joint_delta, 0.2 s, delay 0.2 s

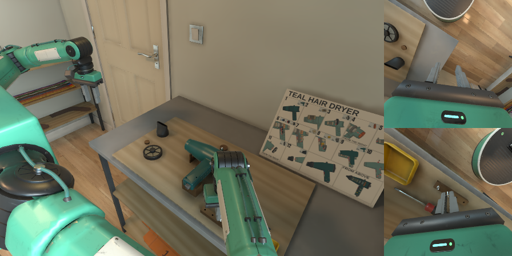R joints 64 84 -73 124 82 -84 -5, 422 -427 56, -1 -1 -100, -71 70 0, 8. L joints 88 58 -73 128 100 -103 91, 435 245 209, -1 -1 -100, -35 94 0, 40. Torso joints 572. Base. Camera 67 -594 651, 63 51 -58, 64 -77 2

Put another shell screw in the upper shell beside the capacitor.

R518479521508516467582499 L500500500500500500500500 B500500500
